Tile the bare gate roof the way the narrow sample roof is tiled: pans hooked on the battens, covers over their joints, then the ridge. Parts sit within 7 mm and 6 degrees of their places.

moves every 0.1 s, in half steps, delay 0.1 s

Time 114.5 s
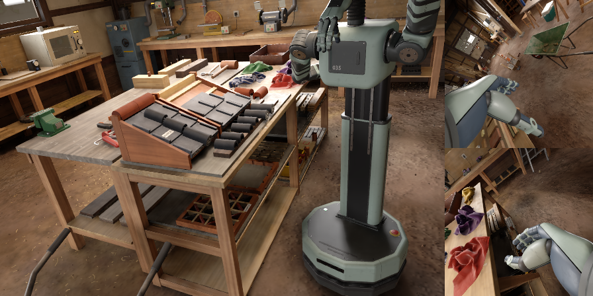C527 R637647754438534570575552541024t513521605i518557605m504558605r490558602e583629678 L564554483500600501566499575081t513510603i518411604m503411605r489410602e644514519

hold
hold
R500504500 L502504498
R500510498e500510500 L500512498e500510500
R502518498e500520500 L500518498e498520502
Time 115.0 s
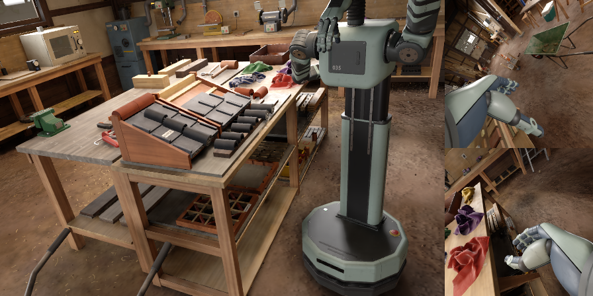C527 R637648755438534570575552541024t513521605i518557605m504558605r490558602e583629678 L564554483500600500566500575081t513510603i518411604m503411605r489410602e645514519

R502524498e500528502 L500524500e498528502
R500530500e500532502 L502530500e500532500
R500536500e500538500 L502538500e500538500
R500542500e500542500 L502544498e502542498
R502550498e502546498 L500550498e502544496
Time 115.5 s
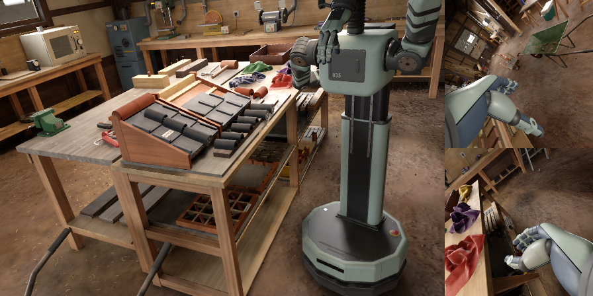C527 R637656755438534570575552541024t513521605i518557605m504558605r490558602e583636678 L564563483500600500566500575081t513510603i518411604m503411605r489410602e645522519

R502550498e502546498 L500550498e502544496
R500546500e500544498 L502546498e502544498
R500544500e500544500 L502544500e502542498
R500544500e500542500 L500544500e500542500
R502542500e500542500 L500542498e500542500
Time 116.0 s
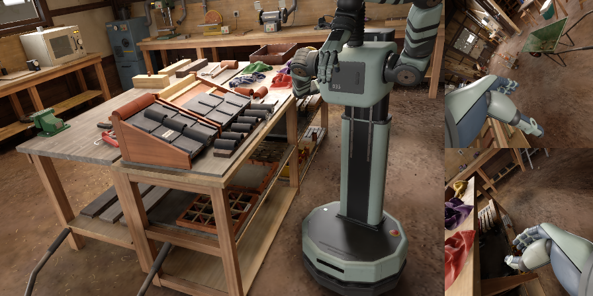C527 R637669755438534570575552541024t513521605i518557605m504558605r490558602e584648677 L564576483500600500566500575081t513510603i518411604m503411605r489410602e645534518

R500538500e500540500 L502540498e500542502
R500538498e500542500 L502540500e500542500
R500542498e500542500 L500542500e500542500
R502542500e500542500 L500542498e500542500
R502538500e500540502 L502540498e500542502
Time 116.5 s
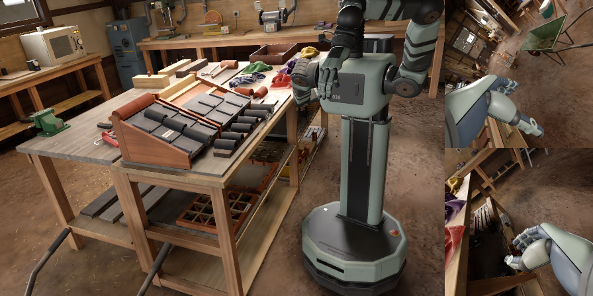C527 R637680754438534570575552541024t513521605i518557605m504558605r490558602e584660677 L564587483500600500566500575081t513510603i518411604m503411605r489410602e645545518

R500540500e500542500 L502540500e500542500
R500542500e500542500 L500540500e500542500
R500540498e500542500 L500540500e500542500
R500542498e500542500 L502544498e500542500
R500542500e500542500 L502544498e500542500
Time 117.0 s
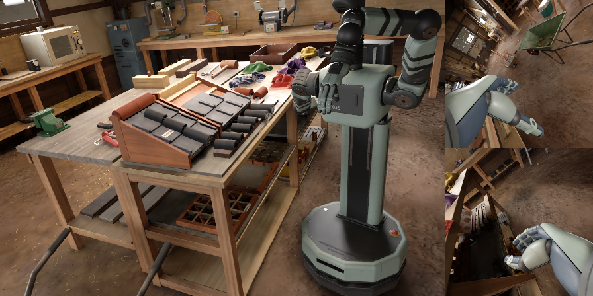C527 R637691754438534570575552541024t513521605i518557605m504558605r490558602e584671677 L564598483500600500566500575081t513510603i518411604m503411605r489410602e645556518

R502540500e500542500 L500540498e500542500
R502542500e500542500 L500540500e500542500
R502542500e500542500 L500542500e500542500
R500540500e500542500 L502540500e500542500
R500540498e500542500 L502542500e500542500
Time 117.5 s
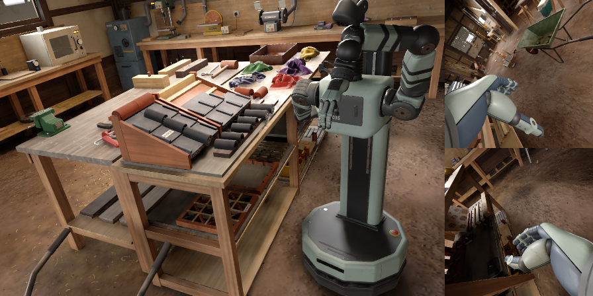C527 R637703755438534570575552541024t513521605i518557605m504558605r490558602e584682677 L564610483500600500566500575081t513510603i518411604m503411605r489410602e645568518

R500544498e500542500 L502544498e500542500
R500540500e500542500 L500540498e500542502
R500538500e500542500 L500540500e500542502
R502542500e500542500 L500544500e500542500
R502544500e500542500 L502544498e500542498
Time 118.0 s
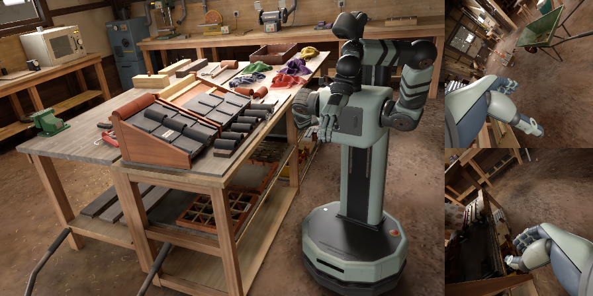C527 R637714755438534570575552541024t513521605i518557605m504558605r490558602e584694677 L564621483500600500566500575081t513510603i518411604m503411605r489410602e645579519

R500540500e500542500 L502540498e500542500
R500542498e500542500 L500542500e500542500
R500542498e500542500 L500542500e500542500
R500542500e500542500 L500542500e500542500
R500540500e500542500 L502540500e500542500
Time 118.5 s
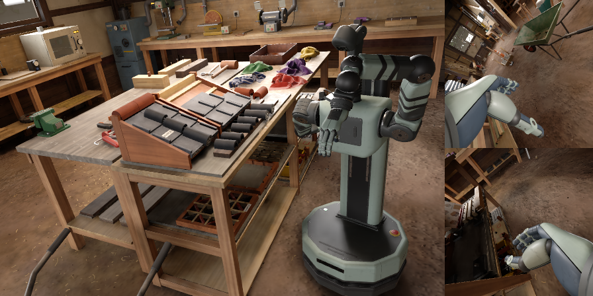C527 R637726754438534570575552541024t513521605i518557605m504558605r490558602e584705677 L564632483500600500566500575081t513510603i518411604m503411605r489410602e645590518

R500540500e500542500 L502542500e500542500
R502538500e500540502 L500538498e498542502
R502532500e500538504 L500532498e496540506
R500524500e498534504 L500524500e496534506
R500516500e498522502 L502518500e498522502
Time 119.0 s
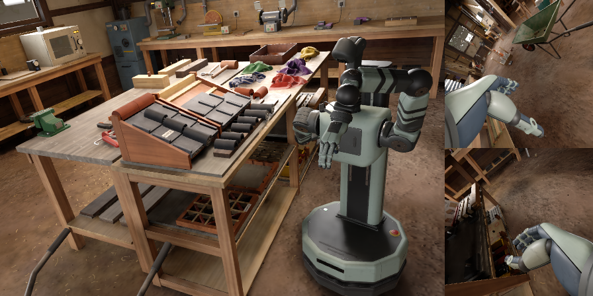C527 R637736755438534570575552541024t513521605i518557605m504558605r490558602e584716678 L564642483500600500566500575081t513510603i518411604m503411605r489410602e645602519

R500510500e500512500 L502512500e500512500
hold
hold
hold
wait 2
R500506498 L500506500
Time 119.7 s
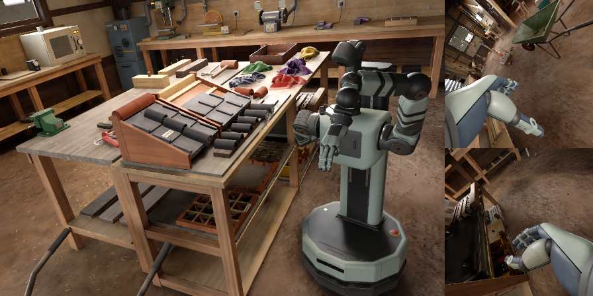C527 R637737755438534570575552541024t513521605i518557605m504558605r490558602e583719678 L564644483500600500566500575081t513510603i518411604m503411605r489410602e644605519

R500512498e500512500 L500512500e500512500
R500518500e500520500 L500520498e500520502
R502526500e500528502 L500526498e498528502
R502530500e500532500 L500532500e500534500
R500538500e500540500 L502540500e500540500
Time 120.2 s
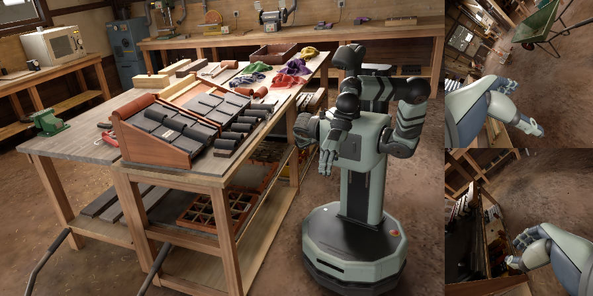C527 R637742754438534570575552541024t513521605i518557605m504558605r490558602e583723678 L564649483500600500566500575081t513510603i518411604m503411605r489410602e644609519

R500544500e500544498 L502544500e502542498
R500552500e500546496 L500550500e502544496
R500550500e500544498 L500550498e502544496
R500546498e500544498 L500548498e502544498
R500542498e500542500 L502542498e500542500
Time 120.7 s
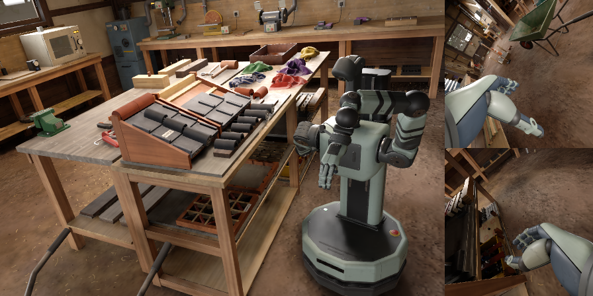C527 R637755755438534570575552541024t513521605i518557605m504558605r490558602e584735677 L564662483500600500566500575081t513510603i518411604m503411605r489410602e645620519

R502542500e500542500 L502540500e500542500
R500540500e500542500 L500540500e500542500
R500542500e500542500 L500542500e500542500
R500544500e500542500 L500544498e500542498
R500540500e500542500 L502542498e500542500
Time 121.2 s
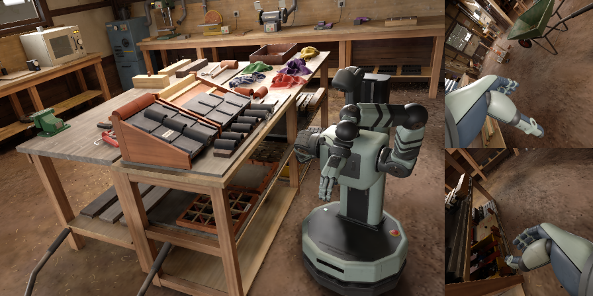C527 R637767755438534570575552541024t513521605i518557605m504558605r490558602e584746677 L564673483500600500566500575081t513510603i518411604m503411605r489410602e645631518

R500542500e500542500 L502542500e500542500
R502540500e500542500 L500540500e500542500
R500542500e500542500 L500544500e500542500
R500540498e500542500 L500544498e500542500
R500540498e500542500 L500540498e500542500
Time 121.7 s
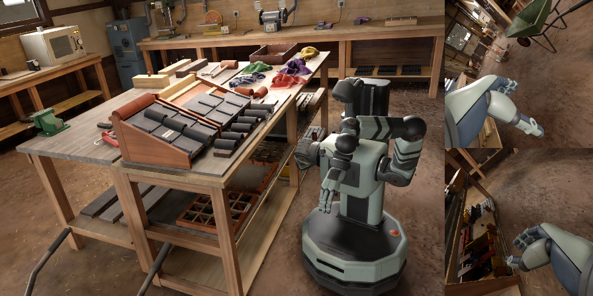C527 R637778755438534570575552541024t513521605i518557605m504558605r490558602e584757677 L564685483500600501566499575081t513510603i518411604m503411605r489410602e645643518

R500540500e500542500 L500538500e500542500
R500542500e500542500 L500542500e500542500
R500542500e500542500 L502542500e500542500
R502540500e500542500 L502542500e500542500
R502542500e500542500 L500542500e500542500
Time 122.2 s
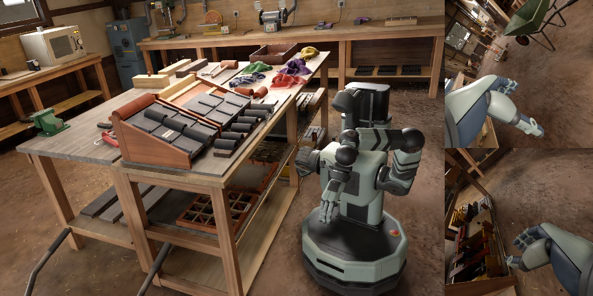C527 R637789754438534570575552541024t513521605i518557605m504558605r490558602e584769677 L564696483500600500566499575081t513510603i518411604m503411605r489410602e645654518

R500542500e500542500 L500540498e500542502
R500542500e500544500 L500542498e500542500
R500542500e500542500 L500544500e500542500
R500540500e500542500 L500542500e500542500
R500540500e500542500 L502540500e500542500
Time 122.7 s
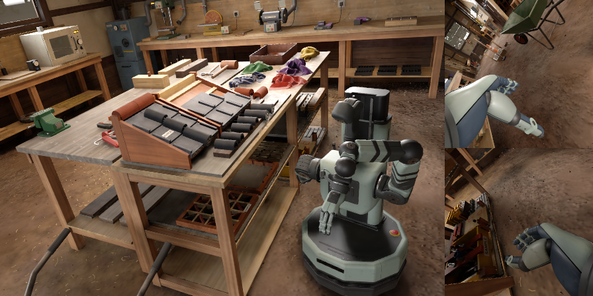C527 R637801755438534570575552541024t513521605i518557605m504558605r490558602e584780677 L564707483500600501566499575081t513510603i518411604m503411605r489410602e645666518

R500542500e500542500 L502542500e500542500
R500542498e500542500 L500542500e500542500
R500542498e500542500 L500542498e500542500
R500542500e500542500 L500542500e500542500
R500540500e500542500 L502540500e500542500
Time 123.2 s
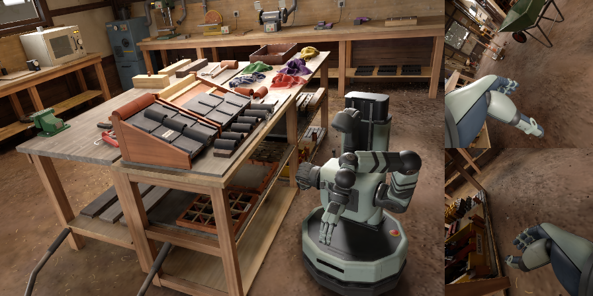C527 R637812754438534570575552541024t513521605i518557605m504558605r490558602e584791677 L564719483500600500566500575081t513510603i518411604m503411605r489410602e645677518

R500540500e500542500 L500540500e500542500
R502540500e500540500 L500542498e500542500
R500540500e500540500 L500542500e500542500
R500538500e500540500 L502538500e500540502
R500532500e498538502 L500532500e498540504
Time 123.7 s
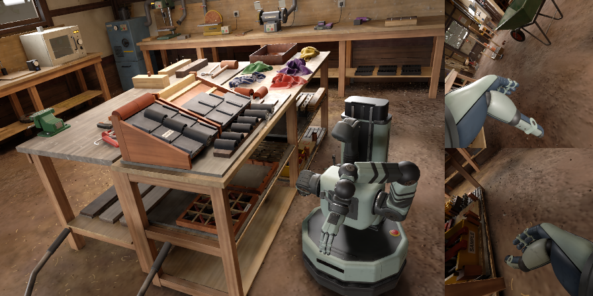C527 R637823754438534570575552541024t513521605i518557605m504558605r490558602e584803677 L564730483500600500566500575081t513510603i518411604m503411605r489410602e645688518

R500524500e498532504 L500524498e496534506
R500516500e500522502 L500518500e498522504
R500510500e500510500 L502510500e500510500
hold
hold
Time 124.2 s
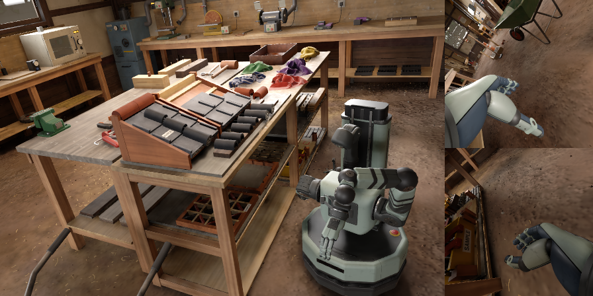C527 R637828754438534570575552541024t513521605i518557605m504558605r490558602e583810678 L564734483500600500566500575081t513510603i518411604m503411605r489410602e644695519

R500500500 L500502500
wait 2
R500494500498498496500
R498486500496492490500
R486476500494484484500
R472468499491478476500
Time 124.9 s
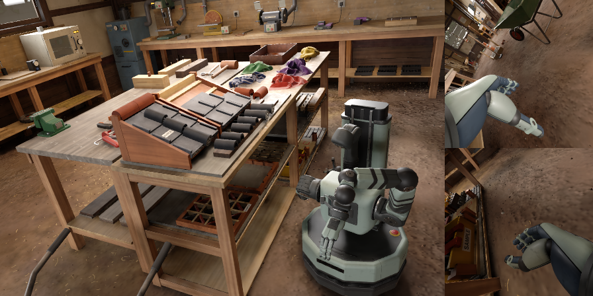C527 R637827754437537568576550543024t513521605i518557605m504558605r490558602e584810678 L564735483500600500566500575081t513510603i518411604m503411605r489410602e644695519

R454470499489470470500
R438478498489462468500
R428488498491456470500
R422498498493452474500
R420506496497450478500
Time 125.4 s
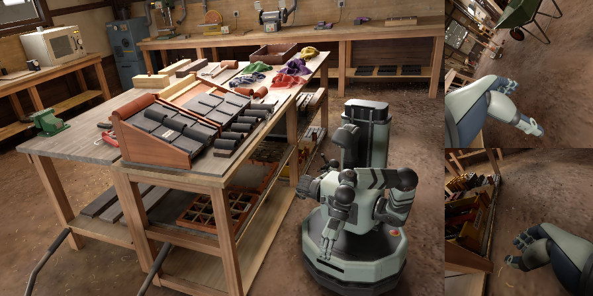C527 R624821753433560545572534561024t513521605i518557605m504558605r490558602e581809679 L564735483500600500566500575081t513510603i518411604m503411605r489410602e644695519

R418512496499448482500
R418520496502448486500
R420526496504446492500
R422530496506446498500
R424530498510448500500
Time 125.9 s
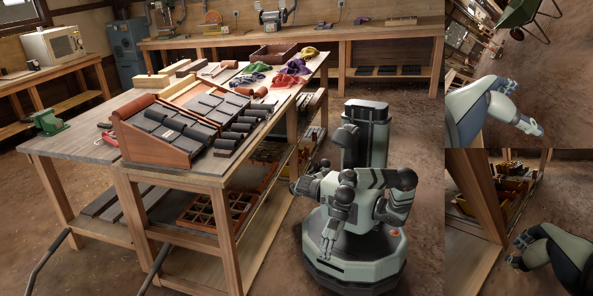C527 R602826751430571512540524589024t513521605i518557605m504558605r490558602e572803683 L564735483500600500566500575081t513510603i518411604m503411605r489410602e644695519

R434530496510454504500
R450526497510462506500
R468516499508474506500
R484508500506484504500
R494502500
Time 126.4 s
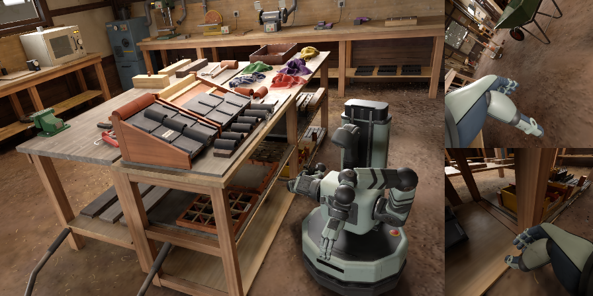C527 R586833749428569491503516599024t513521605i518557605m504558605r490558602e569800685 L564735483500600500566500575081t513510603i518411604m503411605r489410602e644695519

hold
R500500500500500500500
hold
hold
R492498506498500502500
R480500513496498502500
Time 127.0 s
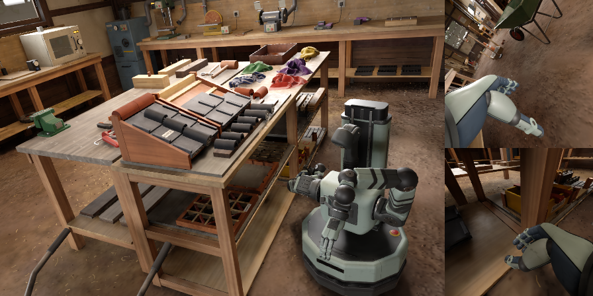C527 R585833749428568489499515599024t513521605i518557605m504558605r490558602e570800685 L564735483500600500566500575081t513510603i518411604m503411605r489410602e644695519

R459502525494498504500
R441502532492498504500
R423504538490500502500
R411506539492500500500
R405508535494502498500
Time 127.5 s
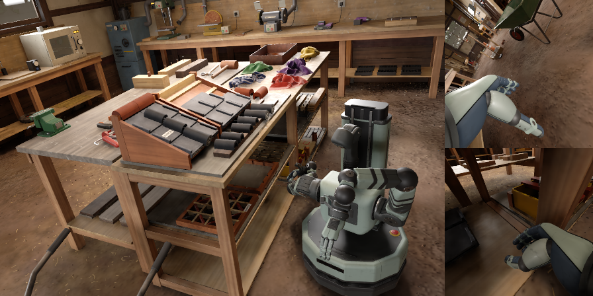C527 R570834757427566483497523597024t513521605i518557605m504558605r490558602e569803683 L564735483500600500566500575081t513510603i518411604m503411605r489410602e644695519

R405508531494502496500
R403508529496504494500
R401508525498504492500
R399510519500506490500
R397510517502506488500
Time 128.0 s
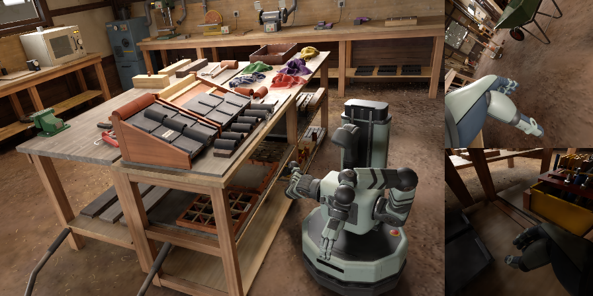C527 R544837764430569482501527596024t513521605i518557605m504558605r490558602e565807680 L564735483500600500566500575081t513510603i518411604m503411605r489410602e645695519

R398512513502508484500
R400512509505508482500
R406510503507510482500
R418510500506510484500
R442506498506508488500
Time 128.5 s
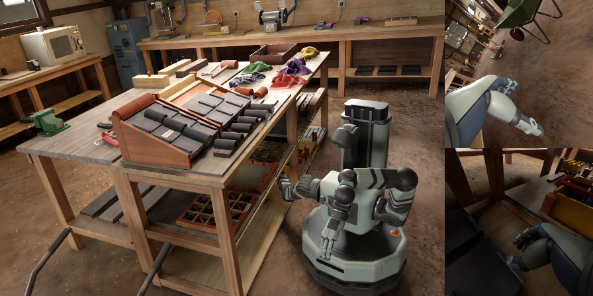C527 R518841767440579490513523597024t513521605i518557605m504558605r490558602e560809676 L564735483500600500566500575081t513510603i518411604m503411605r489410602e645695519

R466504499504504490500
R486500498502502494500
R496498500e492502496
hold
hold
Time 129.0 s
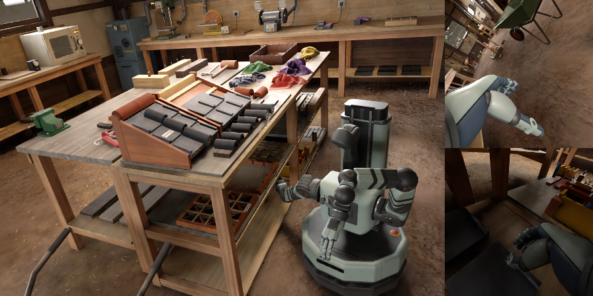C527 R512842767444583494518519597024t513521605i518557605m504558605r490558602e557809675 L564735483500600501566499575081t513510603i518411604m503411605r489410602e645696519

R510506500
R518516501500498500500
R518530501
R512540500500498500500
R506542498
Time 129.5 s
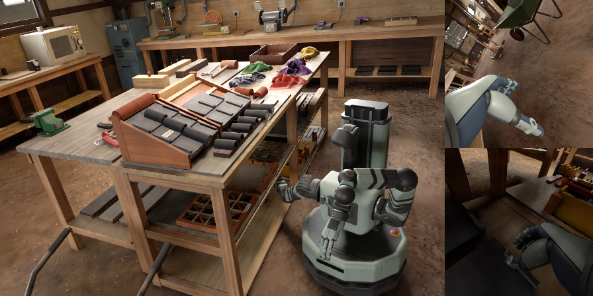C527 R515847767445583493517519597024t513521605i518557605m504558605r490558602e558810675 L564735483500600500566499575081t513510603i518411604m503411605r489410602e645696519

R500536498
R500524500
R500514500
R500506500
hold
